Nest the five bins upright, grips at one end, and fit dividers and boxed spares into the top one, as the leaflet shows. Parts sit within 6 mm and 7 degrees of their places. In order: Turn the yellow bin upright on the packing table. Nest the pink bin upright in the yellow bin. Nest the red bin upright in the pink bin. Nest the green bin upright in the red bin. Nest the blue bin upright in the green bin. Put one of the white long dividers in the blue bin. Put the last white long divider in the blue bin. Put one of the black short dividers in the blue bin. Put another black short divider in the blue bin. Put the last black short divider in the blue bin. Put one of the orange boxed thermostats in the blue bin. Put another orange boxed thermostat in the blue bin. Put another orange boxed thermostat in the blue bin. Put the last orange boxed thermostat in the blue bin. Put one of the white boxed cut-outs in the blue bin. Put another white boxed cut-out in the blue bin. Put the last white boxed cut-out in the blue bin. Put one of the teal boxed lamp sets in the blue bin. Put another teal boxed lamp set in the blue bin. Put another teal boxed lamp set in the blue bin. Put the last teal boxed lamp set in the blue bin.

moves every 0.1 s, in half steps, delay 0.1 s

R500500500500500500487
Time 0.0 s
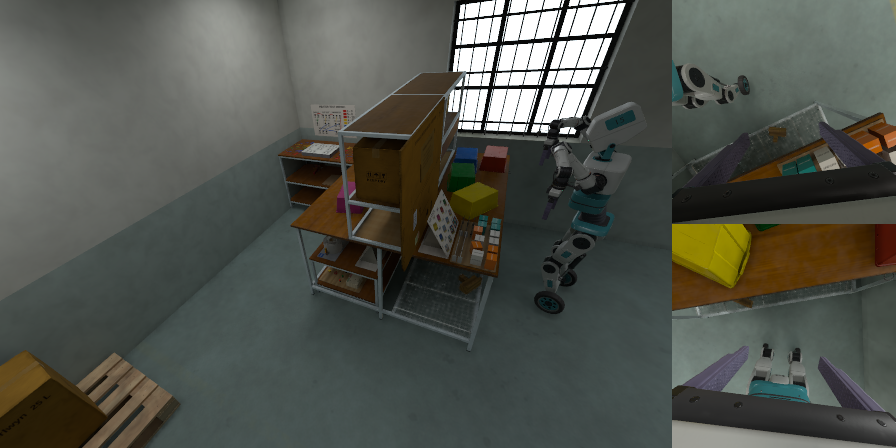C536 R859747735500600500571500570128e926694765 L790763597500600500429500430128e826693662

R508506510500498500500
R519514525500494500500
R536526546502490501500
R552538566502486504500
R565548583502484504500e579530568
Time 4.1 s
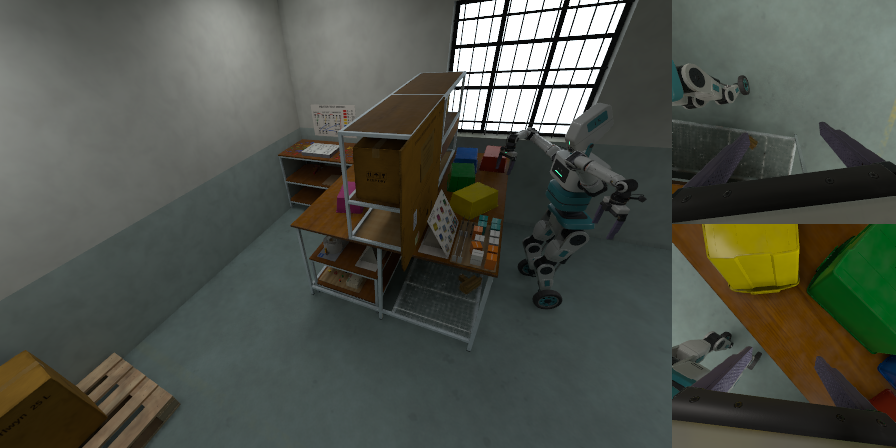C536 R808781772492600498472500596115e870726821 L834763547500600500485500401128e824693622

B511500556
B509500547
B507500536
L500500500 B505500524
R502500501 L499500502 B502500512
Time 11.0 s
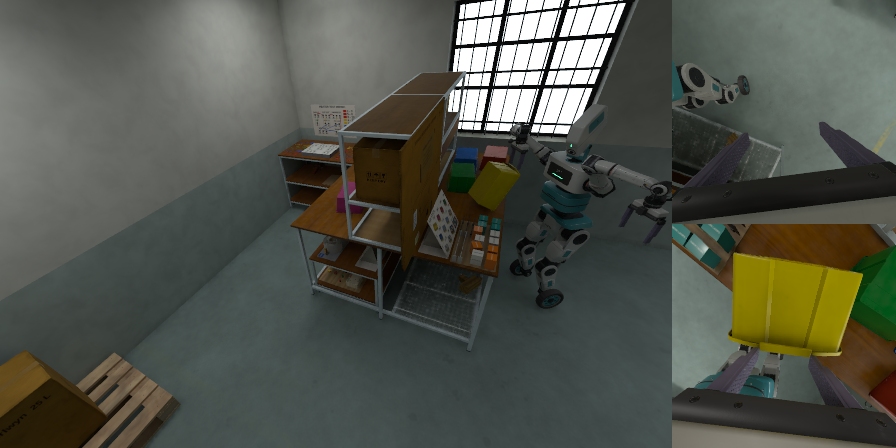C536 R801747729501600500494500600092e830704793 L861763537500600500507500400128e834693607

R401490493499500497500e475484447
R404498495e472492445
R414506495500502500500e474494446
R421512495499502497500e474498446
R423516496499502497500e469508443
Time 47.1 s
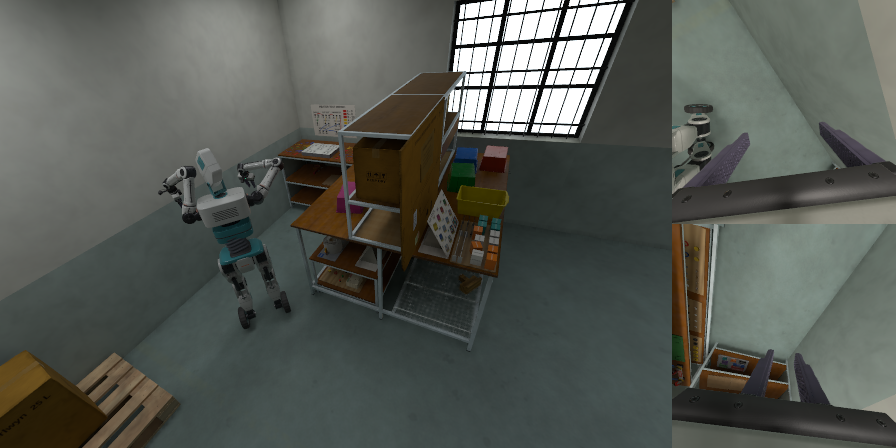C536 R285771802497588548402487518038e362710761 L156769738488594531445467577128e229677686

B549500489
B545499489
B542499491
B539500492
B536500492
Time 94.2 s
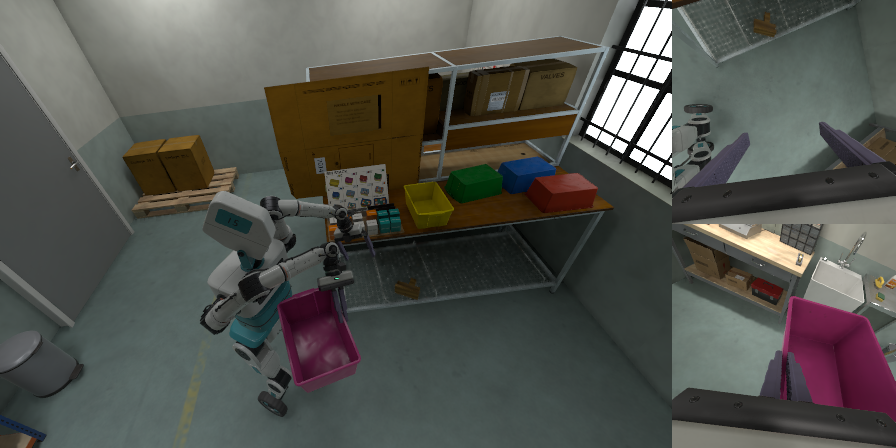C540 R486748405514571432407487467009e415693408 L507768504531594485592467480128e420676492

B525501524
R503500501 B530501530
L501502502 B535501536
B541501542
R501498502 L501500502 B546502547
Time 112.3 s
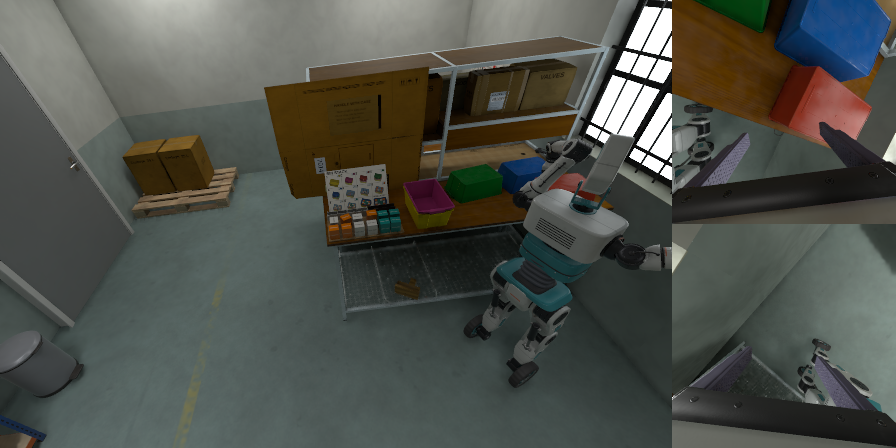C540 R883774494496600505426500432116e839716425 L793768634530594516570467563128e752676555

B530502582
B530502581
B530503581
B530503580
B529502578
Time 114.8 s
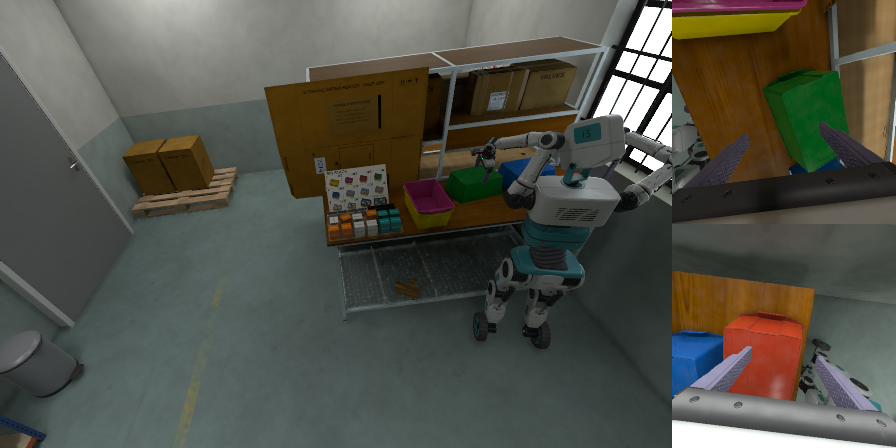C540 R872774646494600500506500400116e896716574 L706769664507594533496467594128e740676584

R557524537
R572534547
R568554547499500498500
R554572540
R535584526e499528522
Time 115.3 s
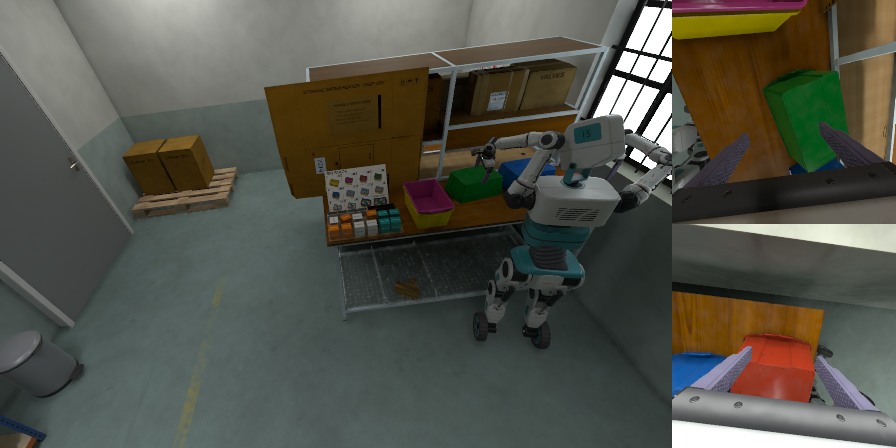C540 R888785657494600499506499400116e895721581 L706769664507594533496467594128e740676584

R518590516e503526512
R501590508
R492586501
R493566499
R496544500
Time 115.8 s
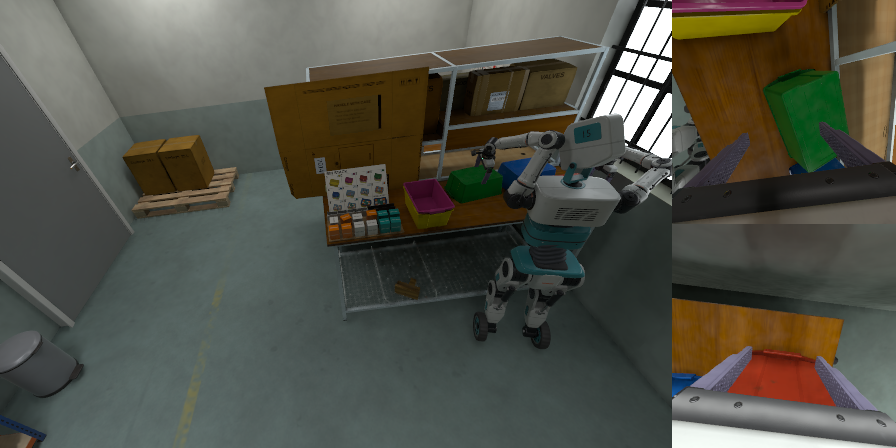C540 R890809659494600499506499400116e896729586 L706769664507594533496467594128e740676584

R497522499
hold
hold
hold
R494518501
R487536501502500499500
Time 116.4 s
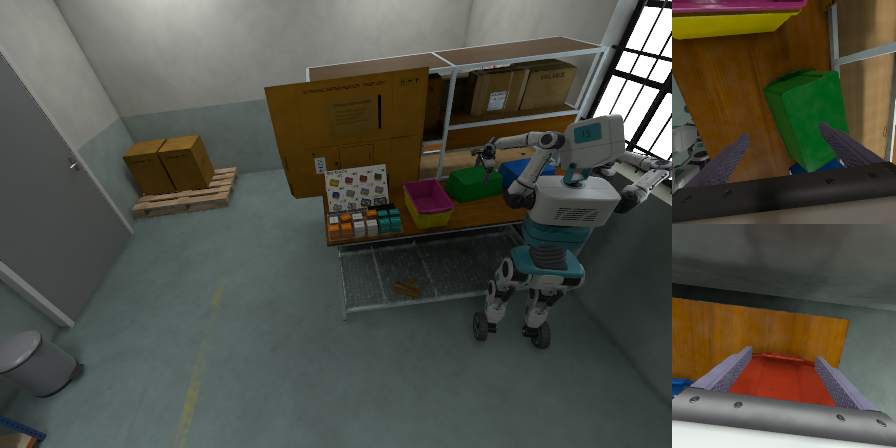C540 R890813659494600499506500400116e896732586 L706769664507594533496467594128e740676584

R489542500
R493538499
R496534500
R498528501
R500516500
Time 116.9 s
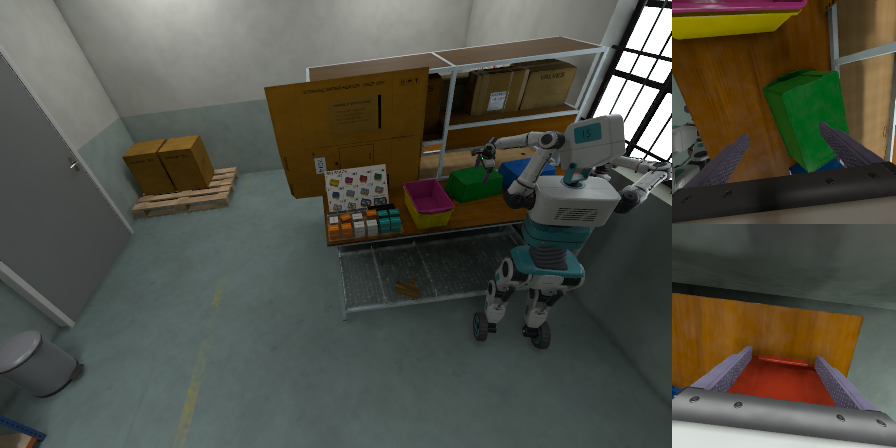C540 R888823660495600500506500400116e896736587 L706769664507594533496467594128e740676584

hold
R500500500
R500500500500500500492
hold
hold
hold
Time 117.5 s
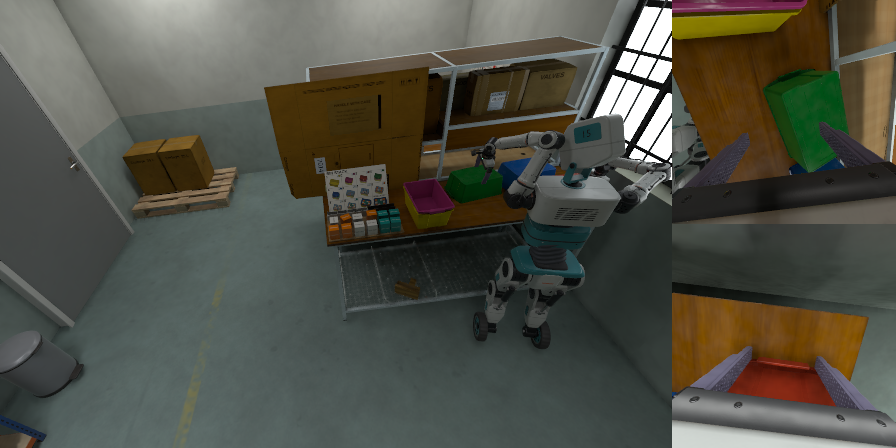C540 R888825659495600500506500400112e896736587 L706769664507594533496467594128e740676584

R498500501500500500492
hold
R500500500500500500492
hold
R500502500500500500492
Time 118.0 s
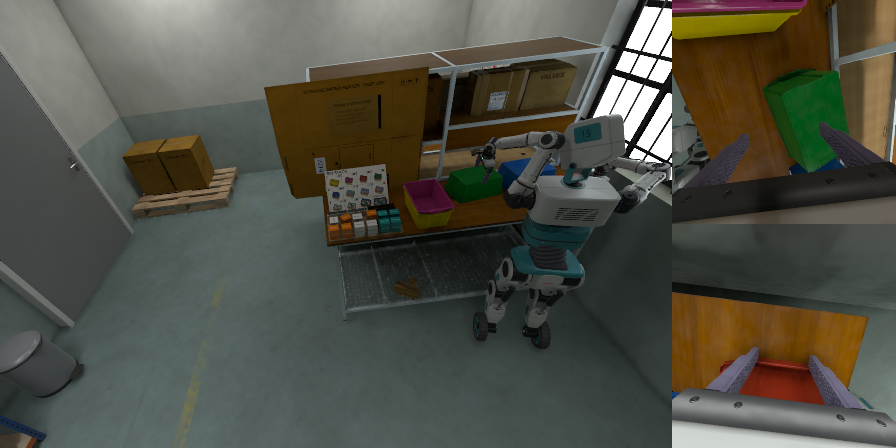C540 R887825660495600500506500400092e896736588 L706769664507594533496467594128e740676584

hold
hold
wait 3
R502482499
R504458500
R507430501
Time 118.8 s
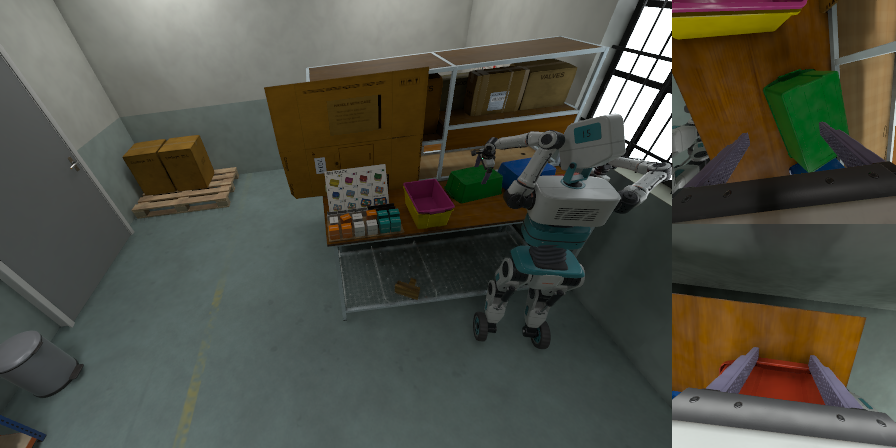C540 R888822659496600500506500400092e896736587 L706769664507594533496467594128e740676584

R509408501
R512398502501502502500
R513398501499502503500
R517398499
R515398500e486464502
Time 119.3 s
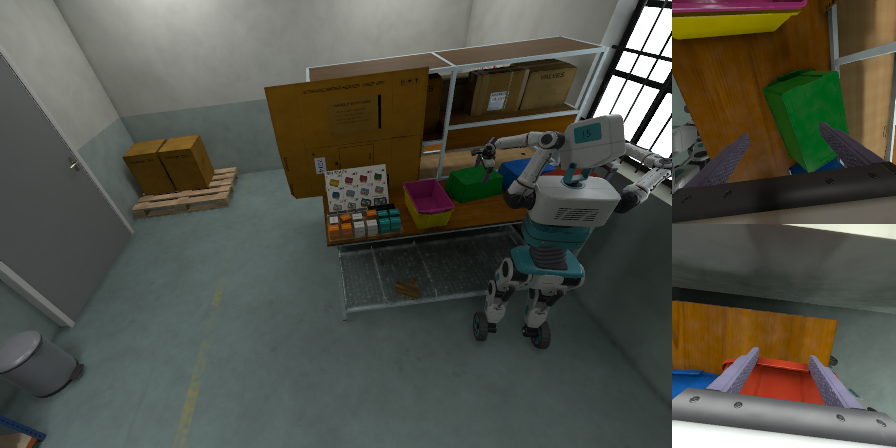C540 R892797660496600500506500400092e896728585 L706769664507594533496467594128e740676584

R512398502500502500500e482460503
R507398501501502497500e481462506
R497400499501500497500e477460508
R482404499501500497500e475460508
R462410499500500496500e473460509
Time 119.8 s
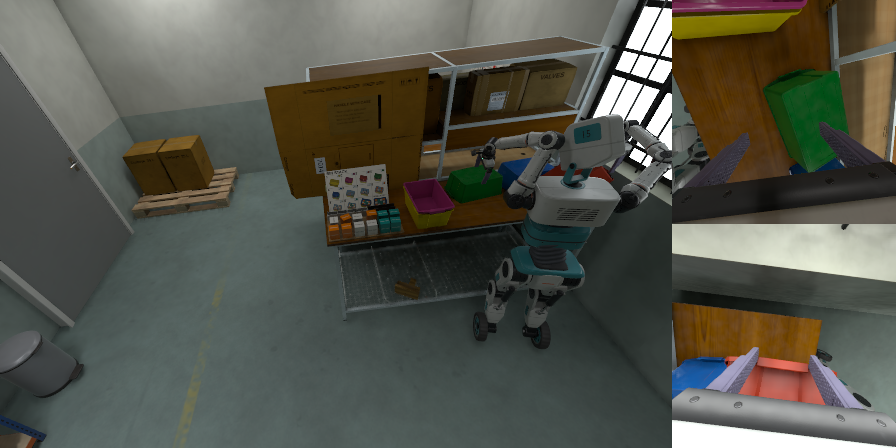C540 R893769660497600500506500400091e891718586 L706769664507594533496467594128e740677584

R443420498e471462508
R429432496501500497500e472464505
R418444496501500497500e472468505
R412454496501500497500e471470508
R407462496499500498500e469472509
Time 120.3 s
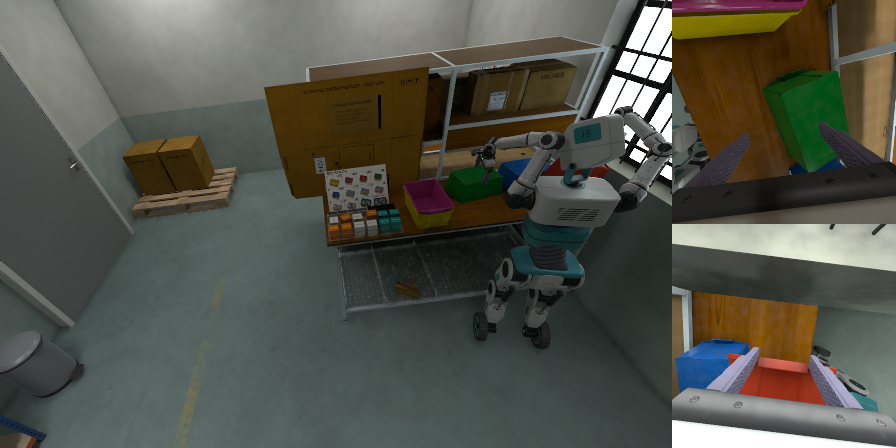C540 R874749659501600500505500400092e883707588 L706769664507594533496467594128e740677584

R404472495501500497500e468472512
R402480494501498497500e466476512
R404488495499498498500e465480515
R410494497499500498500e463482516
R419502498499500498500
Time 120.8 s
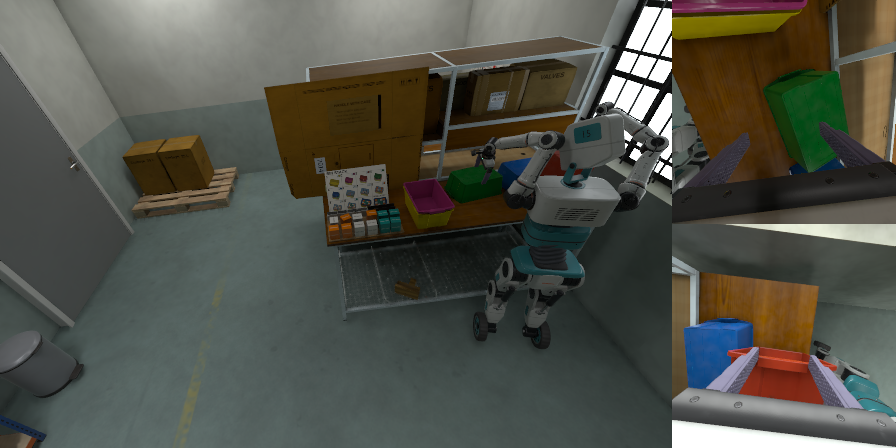C540 R848741657506600500505500400092e873700591 L706768664507594533496467594128e740676584

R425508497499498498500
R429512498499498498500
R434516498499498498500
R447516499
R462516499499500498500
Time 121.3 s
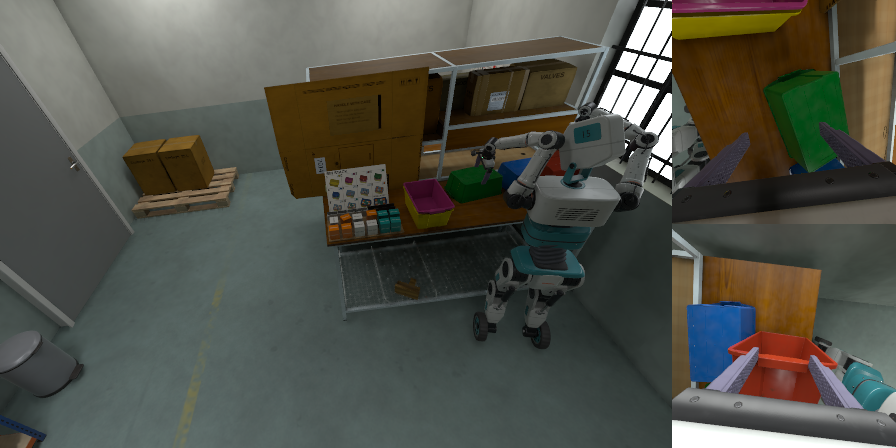C540 R827740656508600501505501400092e863696596 L706769664507594533496467594128e740676584

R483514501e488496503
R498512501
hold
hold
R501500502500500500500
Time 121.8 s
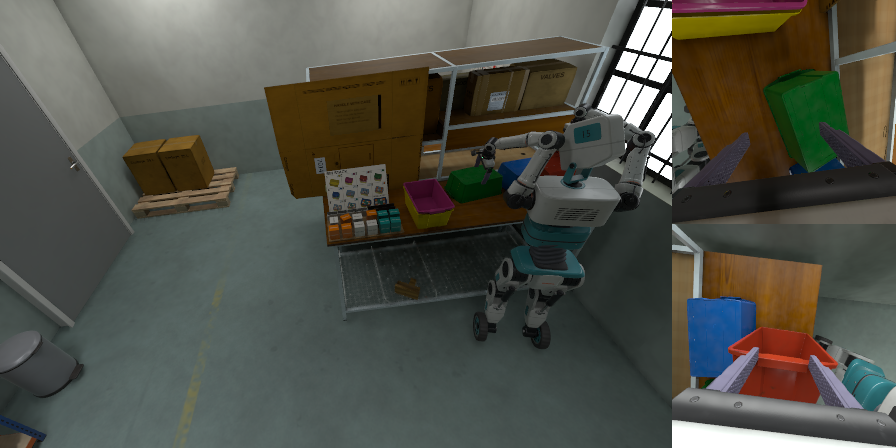C540 R823741656509600501505501400092e859695596 L706769664507594533496467594128e740676584

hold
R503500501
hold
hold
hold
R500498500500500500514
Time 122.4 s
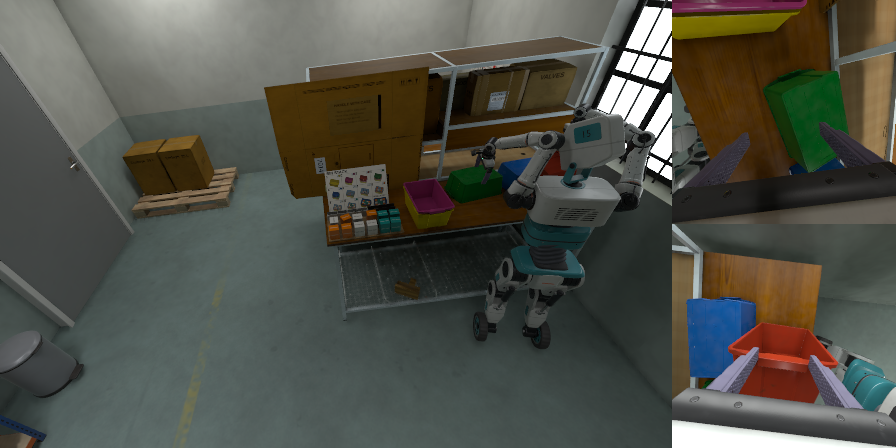C540 R823741656509600501505500400092e859695597 L706769664507594533496467594128e740676584

hold
hold
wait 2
R500502500
R503502501
R518498501
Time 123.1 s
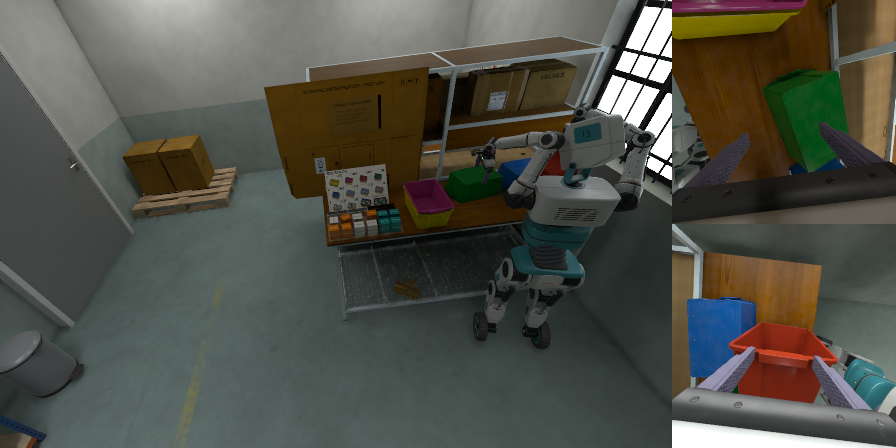C540 R823741656509600501505501400106e859695597 L706769664507594533496467594128e740676584

R537494500499500503492
R553494491499500513500
R560496477498502527500
R556508459500504541500
R549526447500506552492e619558427
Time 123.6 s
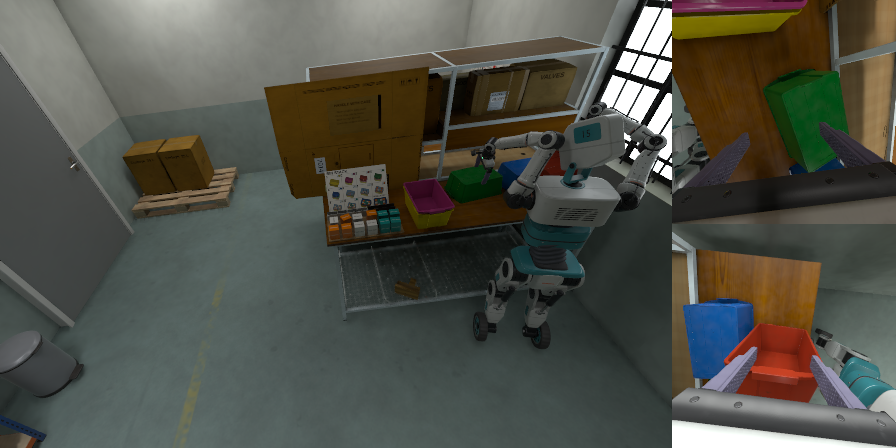C540 R835740652494600501504501400098e870698592 L706769664507594533496467594128e740676584

R531550441498506551500e610572422
R512570443499504544492e592580426
R497582447500504535500
R490588450498502527492
R487584455499502522500
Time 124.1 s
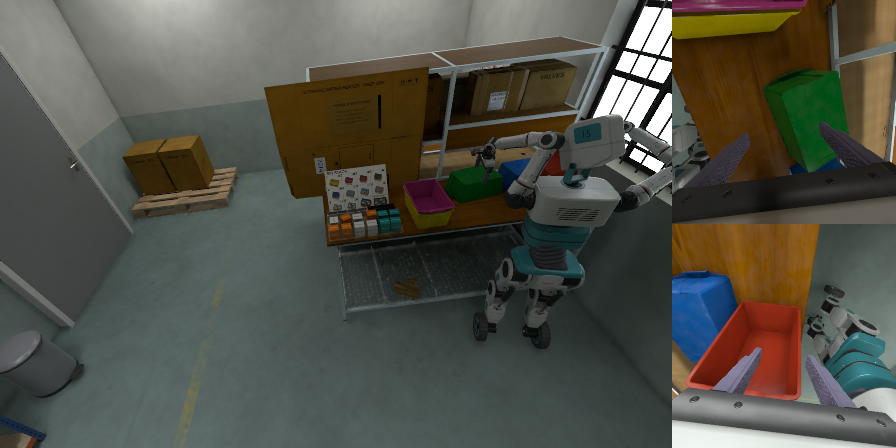C540 R840758637455589503498502400074e898718571 L706769664507594533496467594128e740676584

R488576462500502520492
R491558469498502516500
R495538478498500510492
R498520490500500504500
R499508498500500500492
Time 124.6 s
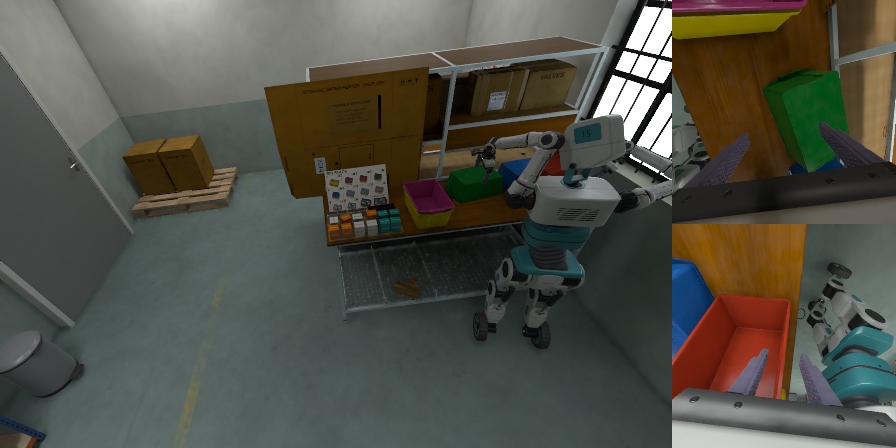C540 R838774628442582503497501400058e906733559 L706769664507594533496467594128e740676584

hold
hold
R487512501500502500490
R472526501
R468534501500502500500e499498507
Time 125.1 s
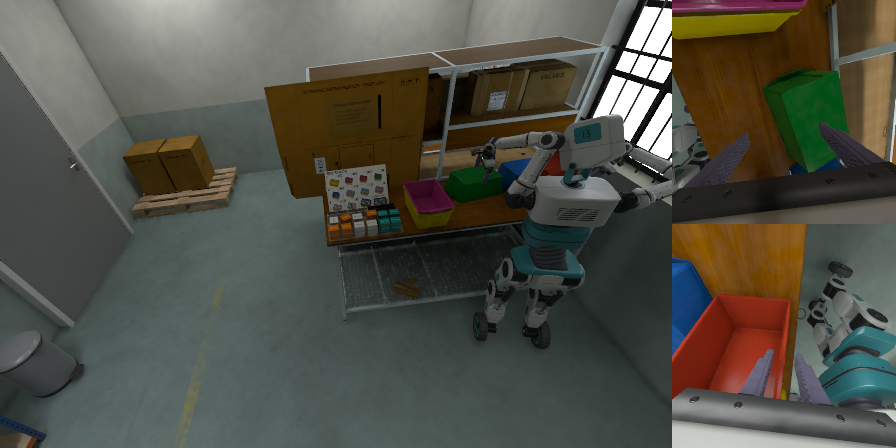C540 R836776628442582503496501400040e906733559 L706769664507594533496467594128e740676584

R470536502e499498507
R475532502e499502509
R479528502e499502509
R487518501
hold
